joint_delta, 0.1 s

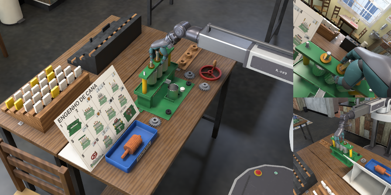R joints 5 89 206 10 -53 -7, 845 -23 224, 0 11 -99, 100 0 0, 40, tips 15 18 122, 21 73 123, 4 73 123, -13 73 120, -28 69 108. Torso joints 707. Base. Camera 215 1208 1324, 35 -62 -70, -87 -49 0

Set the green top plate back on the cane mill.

R500500500500500500486t501518495i500490498m501494498r500498500l500500500 B500500500
